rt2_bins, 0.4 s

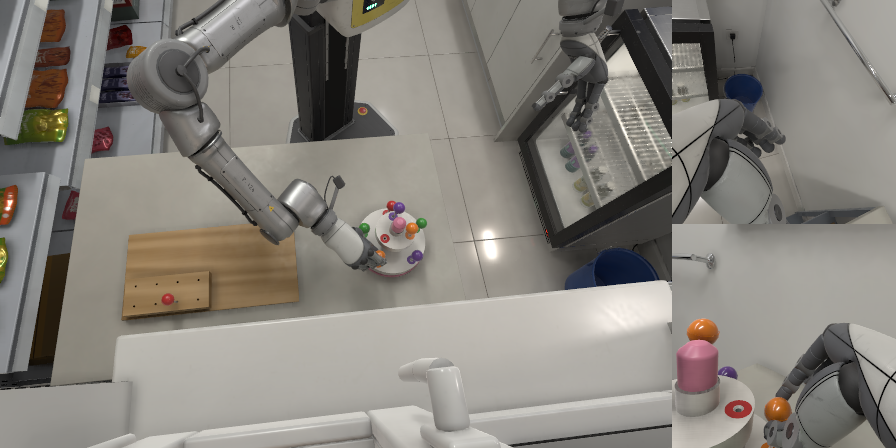R 610 -419 99, 41 45 -79, 91 -19 37, 11, tips 15 30 134, 17 67 135, 7 49 68, -11 47 60. L 652 -11 340, 30 -69 -66, -60 -67 44, 104, tips 9 10 133, 25 -112 135, 6 -113 135, -11 -113 131. Base. Camera 727 -667 950, -27 24 -93, 63 78 2

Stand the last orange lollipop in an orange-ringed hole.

0 127 128 127 128 128 128 255 128 128 128 128 128 128 128 128 128 128 128 128 128 128 128 128 128 128 0 128 128 128 128 128 128 128 128 128 128 128 128 128 128 128
